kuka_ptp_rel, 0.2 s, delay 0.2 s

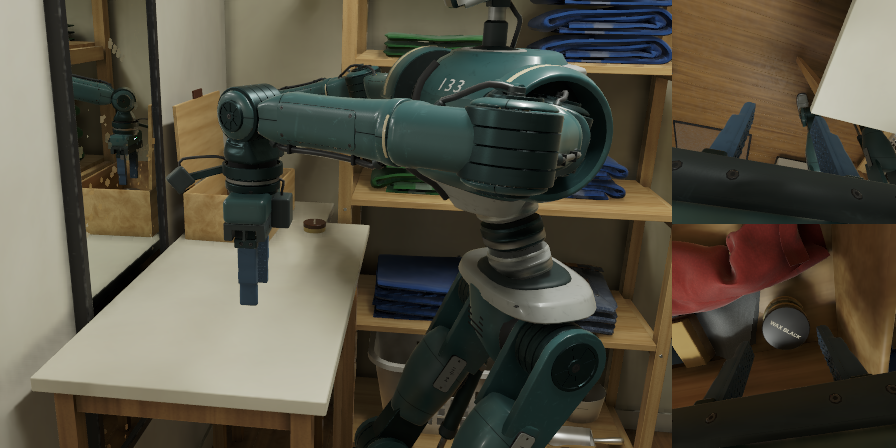R joints 54 86 -71 47 100 -77 -19, 295 -739 88, -1 1 -100, -36 -93 0, 68. L joints 103 57 -99 107 -82 89 -147, 441 258 217, 0 -1 -100, -30 -95 1, 60. Torso joints 409. Base. Camera 527 1046 542, -22 -93 -30, -97 22 2

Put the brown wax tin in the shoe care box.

R: PTP_REL {A1 1.22, A2 3.21, A3 1.75, A4 6.28, A5 -1.26, A6 -2.70, A7 3.68}
R: GRIP(76.2)
L: PTP_REL {A1 0.01, A2 0.03, A3 0.01, A4 0.05, A5 0.00, A6 0.00, A7 0.01}
